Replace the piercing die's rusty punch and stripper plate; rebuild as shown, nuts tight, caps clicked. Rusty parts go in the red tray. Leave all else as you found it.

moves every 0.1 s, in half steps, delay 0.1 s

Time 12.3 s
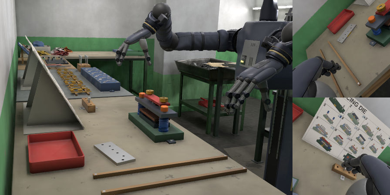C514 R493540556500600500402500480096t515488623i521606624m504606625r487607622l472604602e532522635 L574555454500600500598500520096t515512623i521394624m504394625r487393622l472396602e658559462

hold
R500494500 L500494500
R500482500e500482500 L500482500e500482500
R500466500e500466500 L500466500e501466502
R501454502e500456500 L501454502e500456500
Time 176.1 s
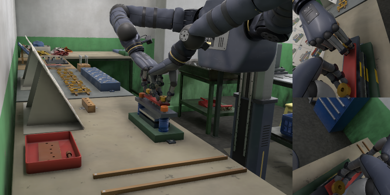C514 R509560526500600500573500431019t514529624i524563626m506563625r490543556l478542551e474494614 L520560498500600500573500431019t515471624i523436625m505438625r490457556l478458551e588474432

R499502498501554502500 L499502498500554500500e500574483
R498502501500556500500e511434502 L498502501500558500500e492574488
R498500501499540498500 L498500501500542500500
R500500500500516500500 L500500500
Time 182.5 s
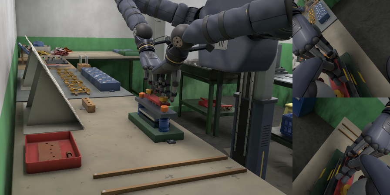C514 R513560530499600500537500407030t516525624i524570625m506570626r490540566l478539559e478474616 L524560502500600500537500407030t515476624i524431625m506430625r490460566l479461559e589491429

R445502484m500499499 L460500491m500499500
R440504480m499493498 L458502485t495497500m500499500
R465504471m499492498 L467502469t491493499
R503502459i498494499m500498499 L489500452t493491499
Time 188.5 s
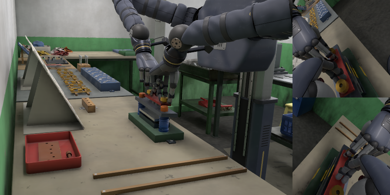C514 R512561524500600500537500407036t510519624i524569625m507570625r490540566l478539559e477475612 L523560497500600500537500407034t514476624i524428626m506425626r490460566l479461559e592493428

R499498544t505505500e501514558 L482500537i500502500m500506499
R469500519t501501500e496528544 L464500518i500499500m500501500
R449502494t499500500 L459502497
R441502482m499495499 L459500487t498499500
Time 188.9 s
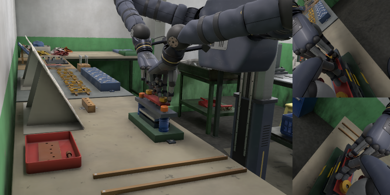C514 R510560530500600499537499407034t516524624i524570625m508577626r490540566l478539559e477477619 L521560502500600500537500407032t519478624i524431625m506431625r490460566l479461559e586492430

R451504478i500499500m499490498 L461502478t493496500
R482504464m499493499 L478502462t492493499e512502496
R517504461i498493499m500499500e499486445 L504500456
R536498482i499498500m500501500e503474462 L532498480t500499500
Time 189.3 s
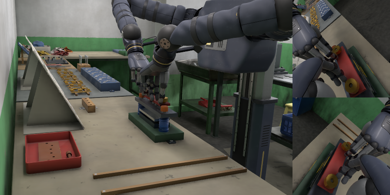C514 R504561524501600500537500407030t515524624i524570625m506568625r490540566l478539559e476480617 L515561495500600500537500407030t514476624i524430625m506430625r490460566l479461559e585493430

R542496505 L550498509
R541500513i501501500m500501500 L558502521t502501500
R536500521t505502500 L549502525i501508499
R522498538t507505500 L515502536i500506499
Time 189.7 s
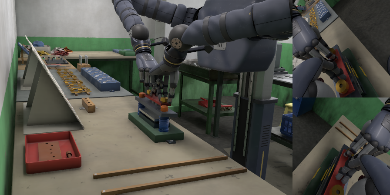C514 R511561524500600500537500407035t510519624i524569625m506569625r490540566l478539559e477476612 L524560497500600500537500407034t515476624i524428625m506425626r490460566l479461559e592492428

R497498546t505505499 L480500538i500501500m500505498
R468500520t501501500 L464500518m500501499
R451502492t499500500e497510507 L459500497
R440504480e496514501 L459500487m500499501
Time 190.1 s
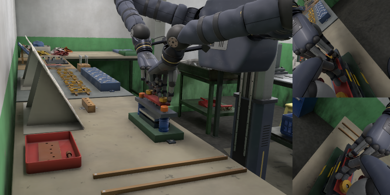C514 R510560530500600499537499407034t516524624i524570625m508577626r490540566l478539559e477476619 L521560502500600500537500407033t520478624i524431625m506431625r490460566l479461559e586492430

R454504483m499490498e497512499 L461502478t492496500
R495504489i498494500m499493499 L477502460t491493499
R530502494i498492499m500499500 L504500456t495494499
R529500497i498493499 L534498482t500499500
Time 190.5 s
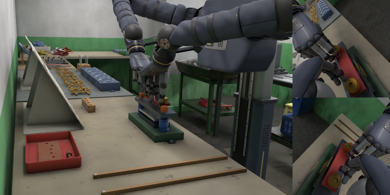C514 R506561527500600500537500407032t515524624i524573626m506568625r490540566l478539559e477478618 L515561495500600500537500407031t513476624i524431625m506430626r490460566l479461559e585494430

R515498497i499495499m500502500 L550498509t502501500e532492493
R504498499 L557502519e534490493
Re501498497 L546502524i501508499e524494496
L513502537i500506499m501506498e483498504
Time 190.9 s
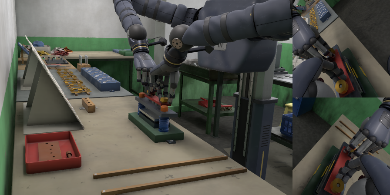C514 R508561526500600500537500407030t515524624i523569625m506570625r490540566l478539559e477476615 L524560497499600500537500407035t515476624i524429625m506424627r490460566l479461559e592493428

R503500498e499498498 L478500539i500501500m500507498e449492511
Ri501500500e497500499 L464500518m500502499
Ri501502500 L461500496
L459502487i500499500m500498501
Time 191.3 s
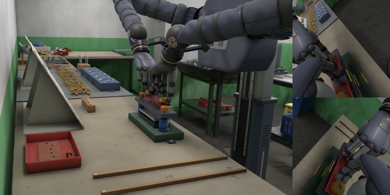C514 R508561526500600500536500407029t515524624i524568625m505569625r490540566l478539559e477476615 L521560502501600500536499407032t520479624i524431625m507432625r490460566l479461559e586492430

R503500501i500502500 L465500485t492496500m499497501
Rm502504501 L495498489t491492499
L523500491t494491499
L525500495t498494499
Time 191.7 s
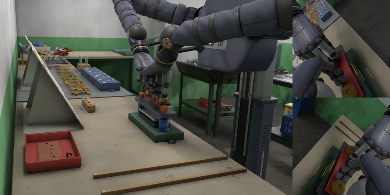C514 R508561526500600500537500407031t515524624i524570625m507570625r490540566l478539559e477476615 L518561499500600500537500407032t513477624i524430625m506430625r490460566l479461559e585493430

Rm500499500
Rm499499500 Lt501498500
Lt502499500
Lt502500500
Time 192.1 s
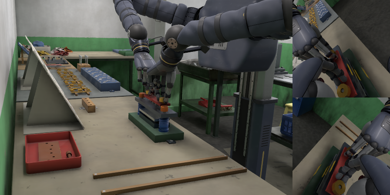C514 R509561526500600500537500407031t515524624i524570625m506570625r490540566l478539559e477476615 L520561498500600500537500407029t512474624i524430625m506430625r490460566l479461559e588493429

Lt502500500
R515498514 L509500513t502500500
R528498534e502506528 L518500529t502501500
R510500525e499516530 L504498524
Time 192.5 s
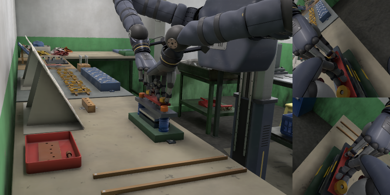C514 R511561528500600500537500407032t515524624i524570625m506571626r490540566l478539559e477476616 L521561500500600500537500407032t513476624i524430625m506430625r490460566l479461559e588493429

R477500501e498516511 L482498505
R452502487m501495498e497516502 L465500492t501496500
R443502484m500492498e497516502 L458500488t498494499
R473502485i499497500m500492498 L478500486t494493499
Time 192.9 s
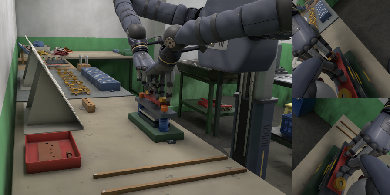C514 R507560528500600500537500407035t515524624i525575626m507573626r490540566l478539559e477479619 L519561500500600500537500407036t522481625i524430625m506430625r490460566l479461559e585493430

R516504489500500500500 L513500486t491490499
R533502494500482500500i499493499m500501500e495514482 L526500492500482500500t495492499e538484491
R522498497501460502500e488562501 L518500495500458500500e528464495
R507498500500448500500i500499500e487586506 L506500498500446500500
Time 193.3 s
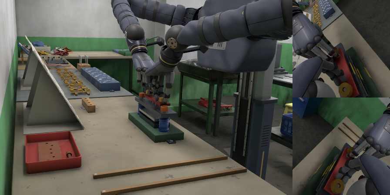C514 R508561526500600500546500411030t515524624i523568625m507568625r490540566l478539559e476480617 L520561498500600500546500411028t513473624i524430625m506430625r490460566l479461559e588492429

R498500501499442498500i500502500e491584494 L500500500500442500500t501500500
R496500501499440498500 L498500501500442500500t502504500e518508495
R499502498500440500500i500501500 L501500502500440500500e518544490
R502500496500438500500 L503500498500436500500t502503500e512560492
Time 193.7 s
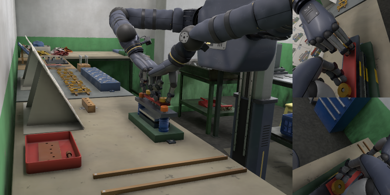C514 R508561526500600500580500440031t515524624i523570625m507569625r490540566l478539559e474497615 L520561498500600500579499439029t514474624i524430625m506430625r490460566l479461559e592488428

R503500498500426500500 L502500499500426500500
R500500500500412500500 L497500499500412500500
R497500502500404500500e509508414 L494498502498402501500e435564518
R498502501500404500500 L496500501498402501500
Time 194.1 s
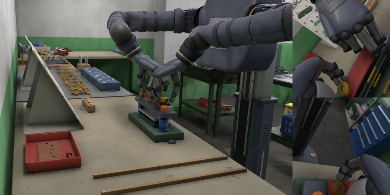C514 R509561526501600500600499496031t515524624i523570625m507569625r490540566l478539559e474501602 L520561498500600500600500495031t515476624i524430625m506430625r490460566l479461559e590499428

R499500498501434502500 L500500500500434500500
R501500497501474502500 L500498500498474501500
L501500502
hold
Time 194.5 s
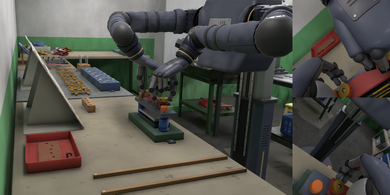C514 R509561525501600500594499535031t515524624i523570625m507569625r490540566l478539559e476502590 L520560498499600500594501535031t515476624i524430625m506430625r490460566l479461559e578508432

hold
R498500501 L500500500
Rt500505500i500496500m500496500 Lt500496500i500505500m500505500
R501498502500504500500 L499500503499504498500
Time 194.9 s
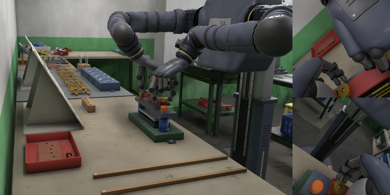C514 R509561526501600500594499534030t515524624i523569625m507569625r490540566l478539559e476502590 L520561498499600500594501535031t515476624i524430625m506430625r490460566l479461559e578508433

R501498502i500496500m500496500 L501500504i500505500m500505500
R499500503500502500500t500499500i500496500m500496500 L499500503500502500500t500501500i500505500m500505500
Ri500496500m500496500 Li500505500m500505500
R500500500500502500500i500498500m500501500 L500500500500502500500i500503500m500501500
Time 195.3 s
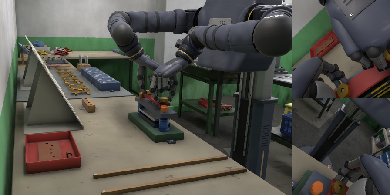C514 R509561526501600500595499533024t515526624i524565625m507565625r490540566l478539559e475502590 L520561498500600500595500533023t514474624i524437626m506436626r490460566l479461559e578507433

R498500501498504501500t501513497i499496499m499496498r500500499 L501500502500504500500t501488497i499505498m500505497r500500499
R498500501498506501500t503527491i498489496m499489495r500500497l501500498 L501500502502506499500t503474492i498511495m500511494r500500497l500499498
R500500500500510500500t504531489i498486495m499486494e498494508 L501500502500510500500t504463485i497518493m499517491l501500497
R500500500500518500500t503524492i498488496m500487495r500500497l501501497e496492512 L500498500500518500500r500500497l501500497
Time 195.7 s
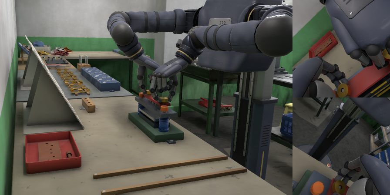C514 R509561526500600500596500529020t515530624i523564625m506564625r490540564l479539558e475502591 L520561498500600500596500529019t515472624i524438625m506438625r490460564l479461558e579507432

R500500500500538500500t503525491i498487496r500500497 L501498502500534500500m499517492r500500497l501499498e534486486
R502500499500572500500t504528489i498486495m499485494r500500497l501500498 L501498502500554500500i496518493l500500498
R502500499500580500500t505531487i498484495m498483493r500500497l500500498 L498498501501556502500i496520492r500500497l500500498
R502498499499548498500t505535484i497483493m498481491r500500497l500500498 L501498502501532502500
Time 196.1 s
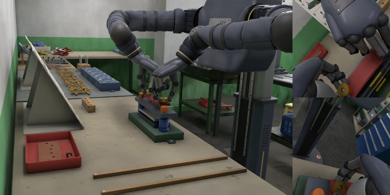C514 R509561526500600500600500490019t514530624i524563625m506564625r490540561l479540555e474500599 L520561498500600499600500499018t517471624i523437625m505440624r490460561l479461555e586504430

Rl500500498 Lm500514493r500499497l500499498
Rt507534484r500501498l500501498
Rl500501498 L499498503502502499500t499466485l500499498
Lr500499498
